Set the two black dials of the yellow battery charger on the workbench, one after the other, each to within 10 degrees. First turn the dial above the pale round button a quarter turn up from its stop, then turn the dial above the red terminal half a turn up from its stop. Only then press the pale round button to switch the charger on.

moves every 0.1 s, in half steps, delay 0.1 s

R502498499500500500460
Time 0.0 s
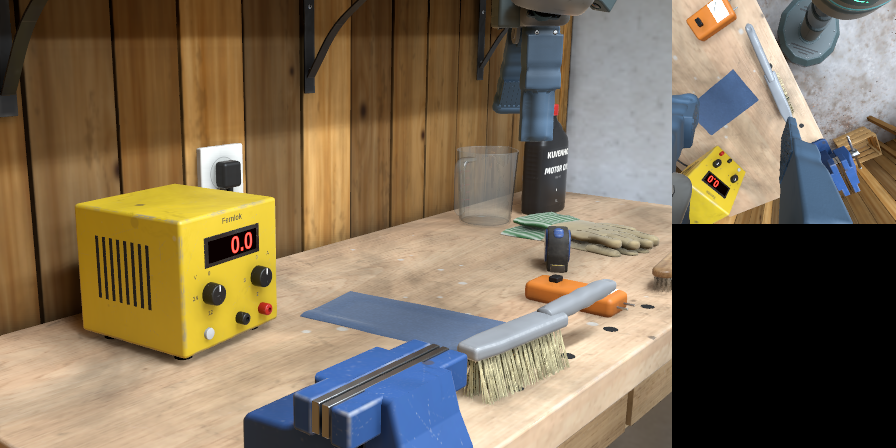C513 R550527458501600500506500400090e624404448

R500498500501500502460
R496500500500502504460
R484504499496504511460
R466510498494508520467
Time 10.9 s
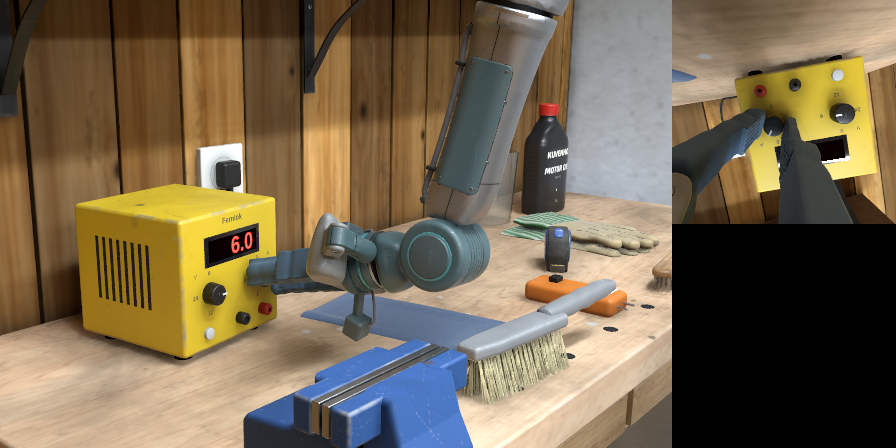C513 R475572491417524551445448435025e562467454

R505492515415530560504
R505494515413530559500
R507498514413530559500
R507500514412528557500
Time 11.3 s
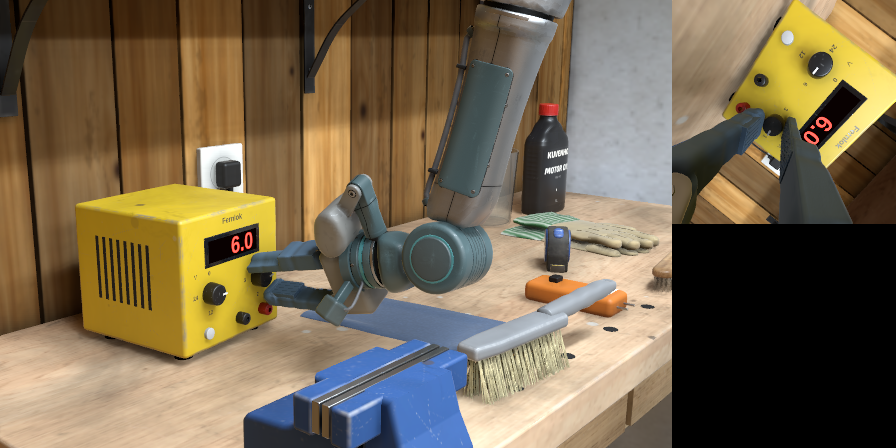C513 R476570493418521553470405490026e562468455

R506502513412528557500
R508504512411528555500
R507504510411526555500
R506506508414524556500
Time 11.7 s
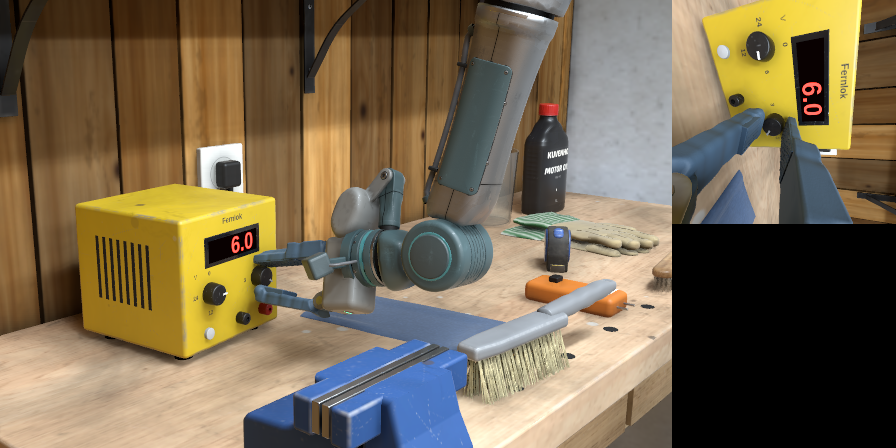C513 R477571495420522556512415551026e562467455

R503506507422522550500
R503504505434520542500
R502502504454514528500
R501498502473508517500
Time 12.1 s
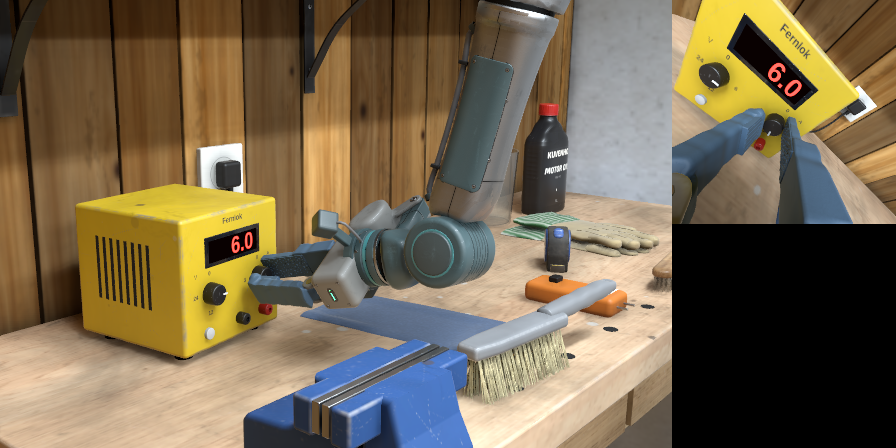C513 R478573496420525555544462581025e562467456

hold
R499496503497502504500
hold
hold
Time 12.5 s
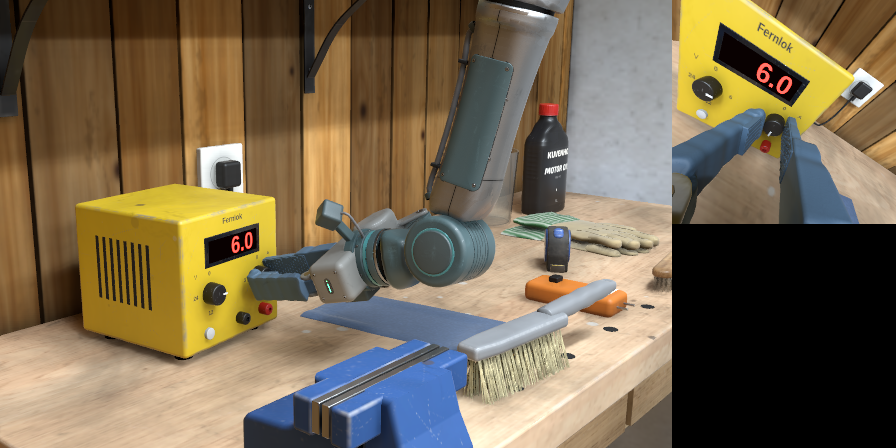C513 R478573496420526555549475584025e562466456

R502498499500500500500
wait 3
R502498499500500500510
R502498499500500500507
hold
R502496499
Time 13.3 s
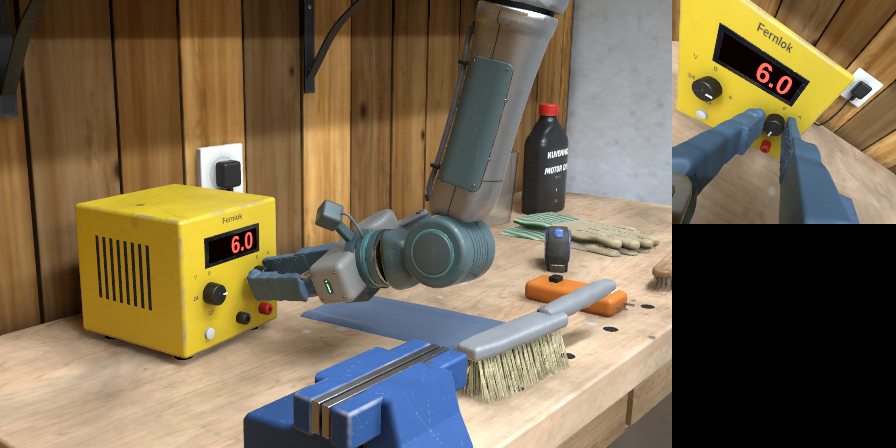C513 R478573496421526555549475583025e562467456

R504496500
R509492500
R515490495502498499500
R528486480507496492500
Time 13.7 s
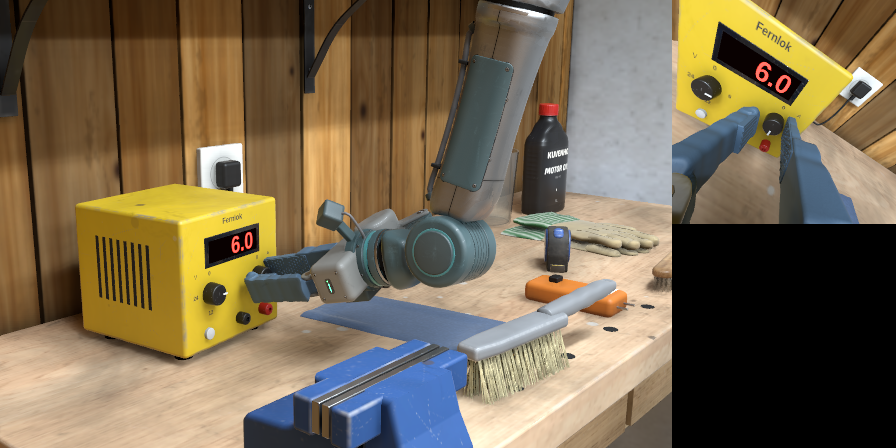C513 R479573496421526555549475583032e563466456

R533488467518490476500
R521492459532482456500
R504500461544476442500
R493508461545470437500
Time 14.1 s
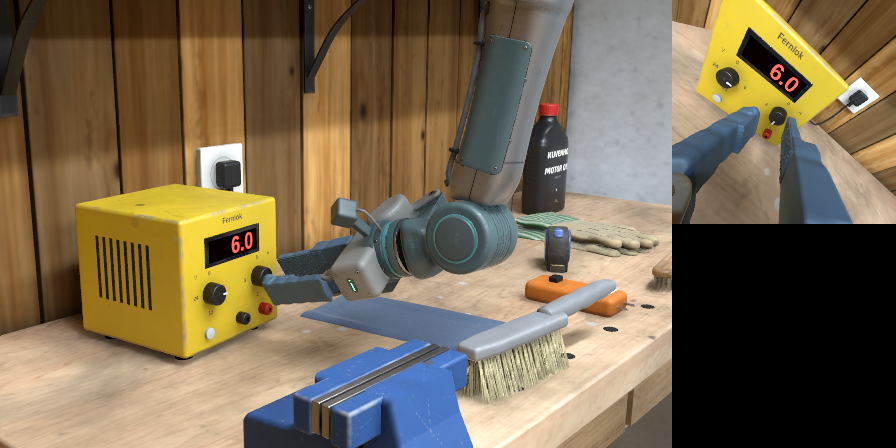C513 R484571491421533553538458582032e565460453

R485512458545466437500
R478512457545462437500
R473516451542460438500
R468518446537460443500
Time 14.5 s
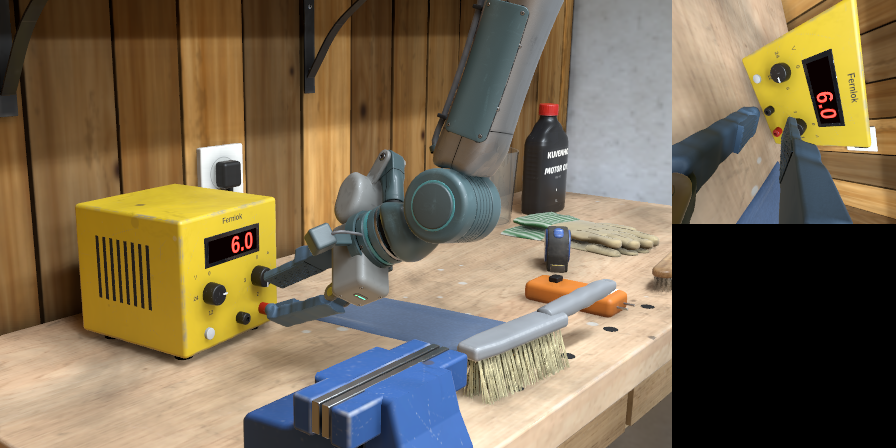C513 R482573484427547549499428569032e567455449

R468518446533462452500
R473516453523470465500
R480512467514480478500
R490506483506490489500
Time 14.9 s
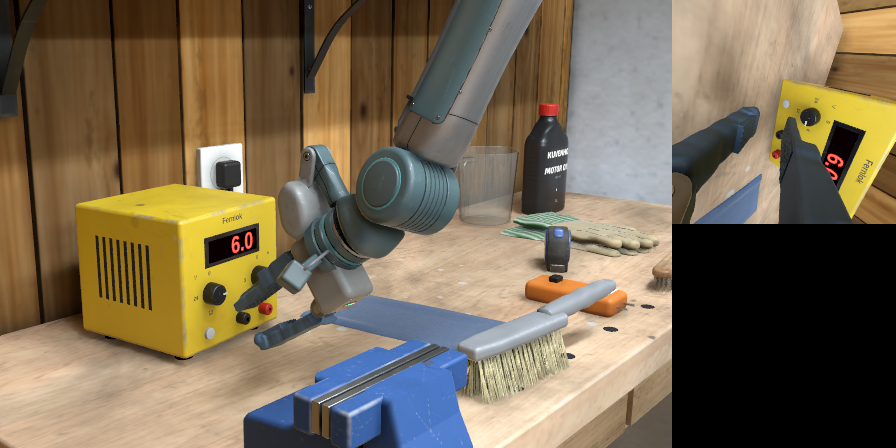C513 R474578472435563544452422541032e566456444

R497500493503496496500
hold
R502498499500500500500
R503498501
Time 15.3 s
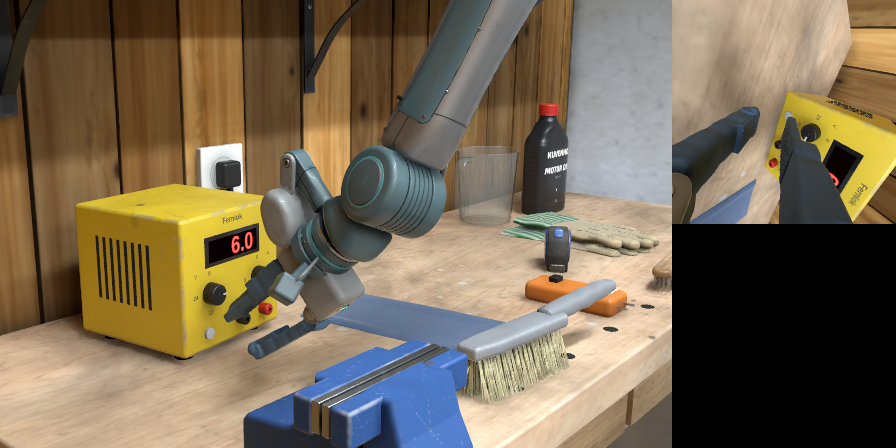C513 R472579470437564543447423536032e565457442

hold
R503496501500500500468
hold
hold
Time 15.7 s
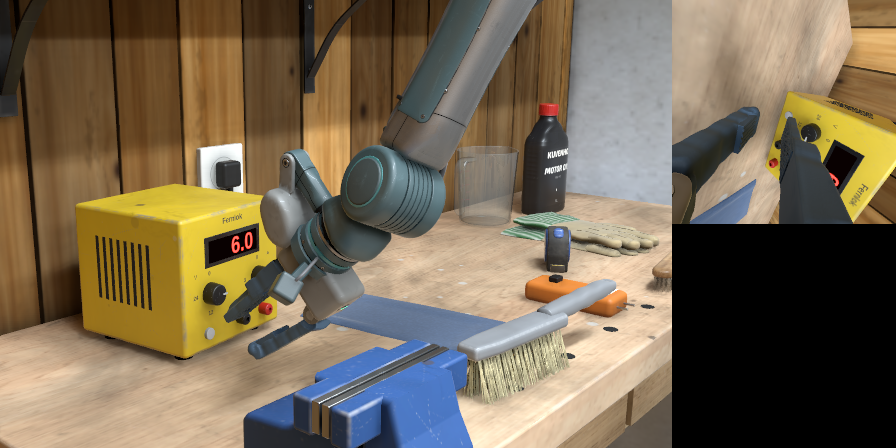C513 R472579470437565543446424536031e565457442

hold
hold
hold
R502500499
R501504502
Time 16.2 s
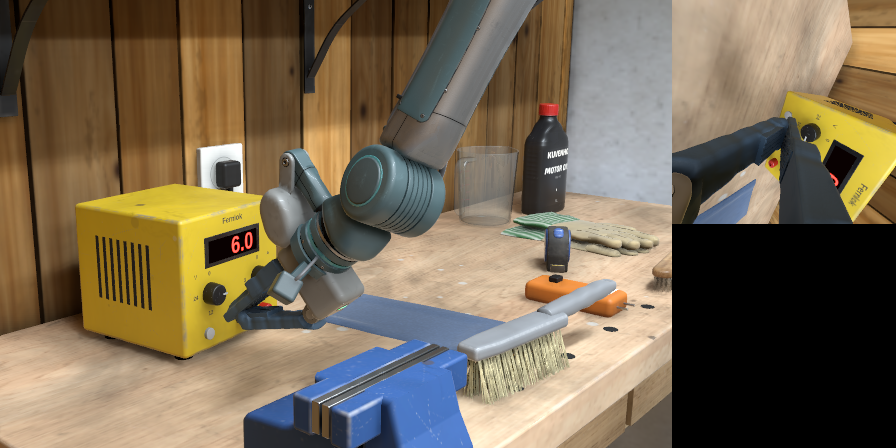C513 R472579470437565543446424536000e565457442

R495512504
R489524510501500502500
R484532512
R483532515
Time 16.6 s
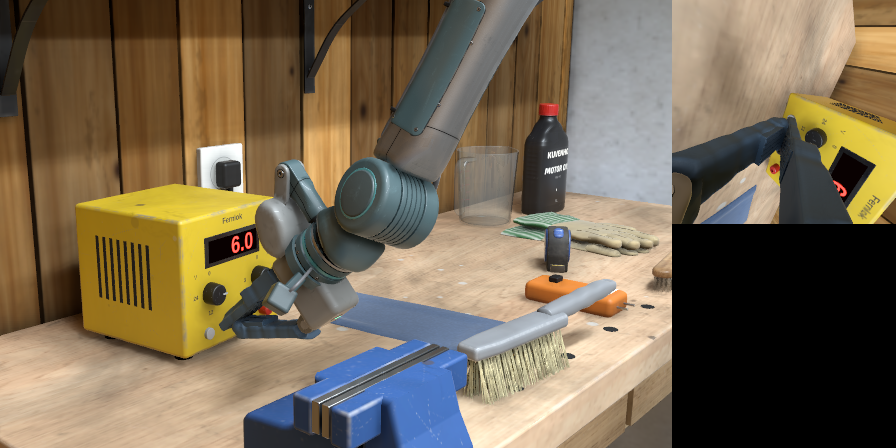C513 R471583471437564543447423536000e564460443

R483522515
R485510511
R488502508
R490498507
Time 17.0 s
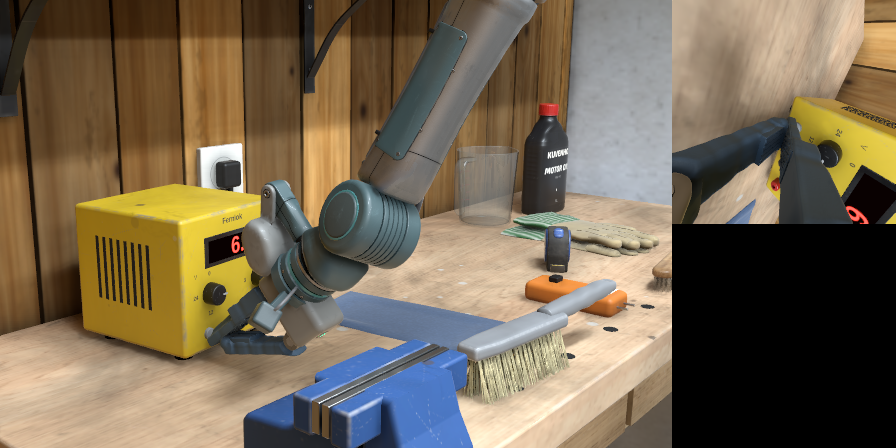C513 R466588474437564543447423536000e561467445

R493498508
hold
R501498502
R509496496
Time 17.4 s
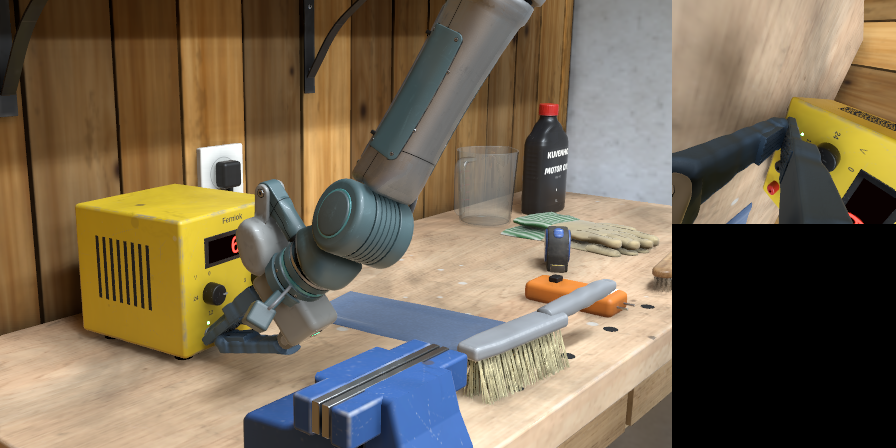C513 R465588474437564543447423536000e561468445

R519490489
R529476482
R537464476
R542452472
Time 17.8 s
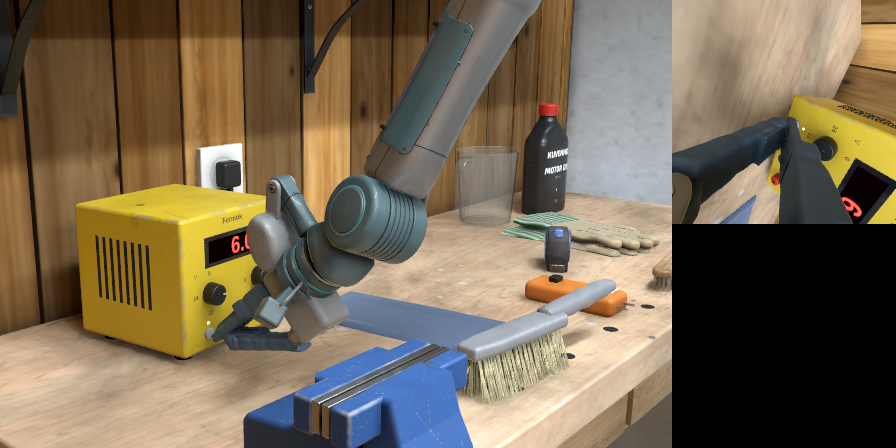C513 R468586473436564543447423536000e562465444

R541450474
R533458480
R521472488
R510486493
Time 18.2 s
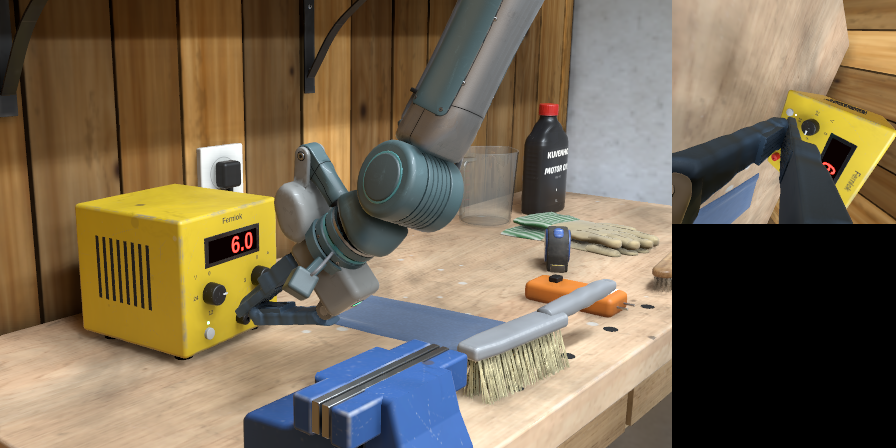C513 R476577468436564543447423536000e567454441

R505494497
hold
hold
R505490497500500500540
R511484495500500500540
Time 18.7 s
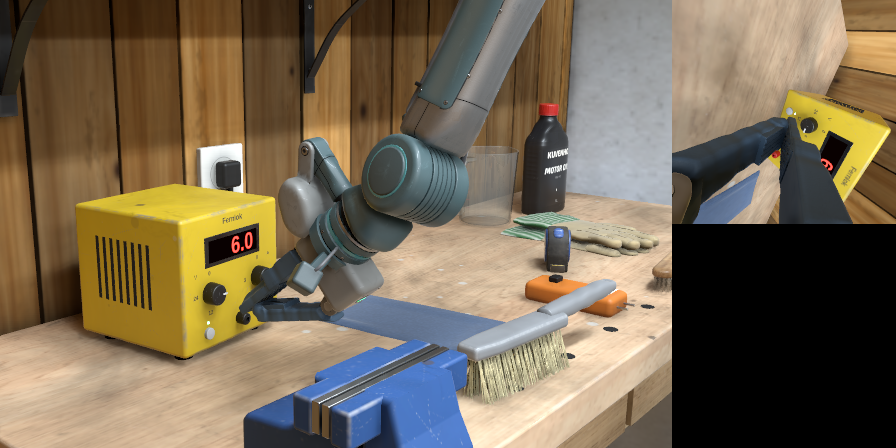C513 R477576467436564543447423536000e568452440

R518468487500500500540
R527452483500500500540
R534442478500500500538
R535442477
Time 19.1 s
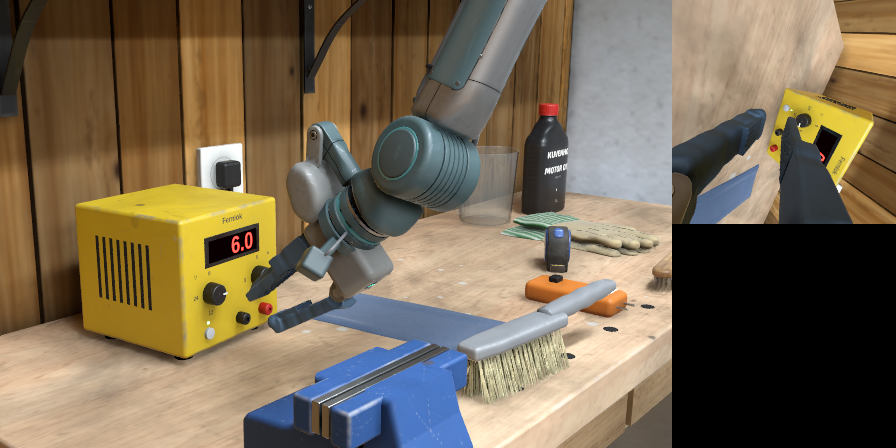C513 R480570464436564543447423536037e571447439

R530448479
R525458484
R518472492
R509484496
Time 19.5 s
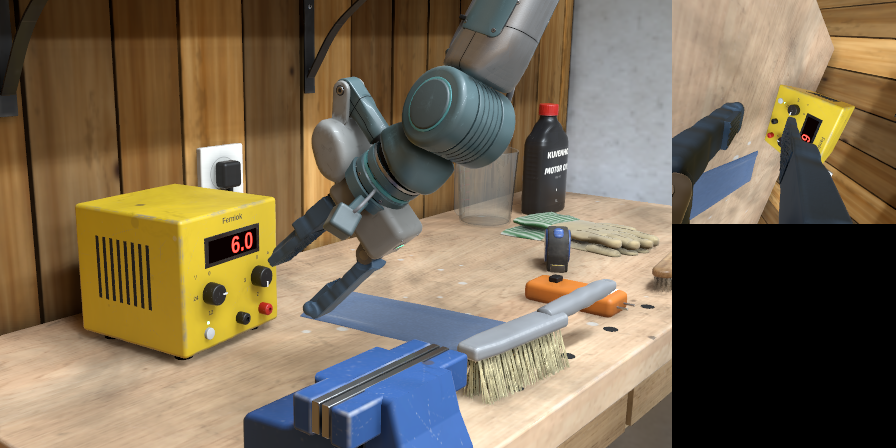C513 R486560460436564543447423536049e578437437

hold
R502496499
hold
hold
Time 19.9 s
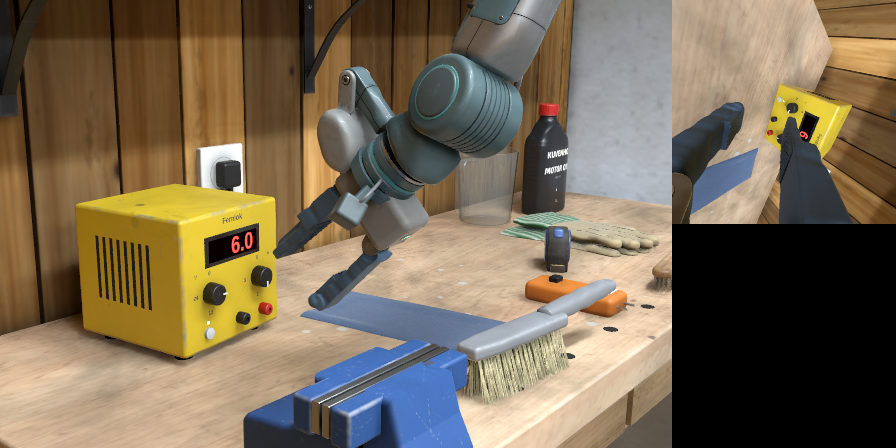C513 R487558460437564543447423536049e579436436

hold
hold
hold
hold
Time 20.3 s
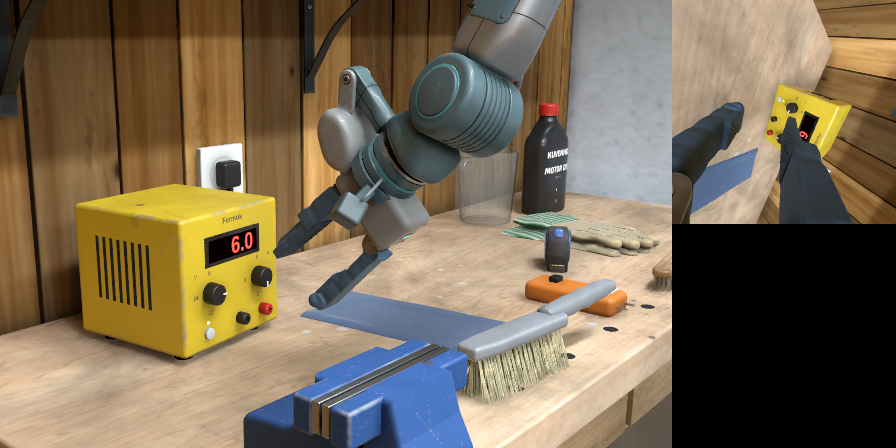C513 R487558460437564543447423536049e579436436

hold
hold
hold
hold
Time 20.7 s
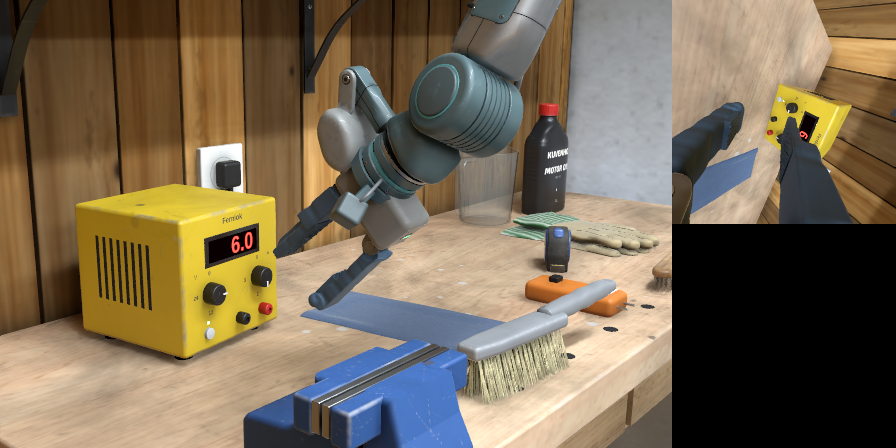C513 R487558460437564543447423536049e579436436

done
